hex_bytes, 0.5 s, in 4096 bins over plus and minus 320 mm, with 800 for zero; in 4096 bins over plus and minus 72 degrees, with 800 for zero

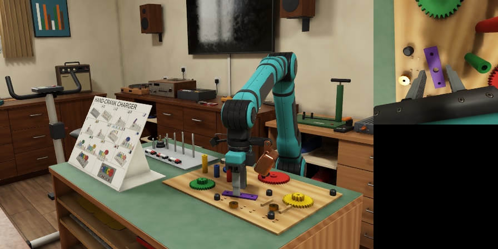R 139 412 962, 0 100 0, 44 0 90, 44. Camera 446, -1 22 98, 100 4 0

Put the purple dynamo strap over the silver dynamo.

7FD80082C8008008009A7
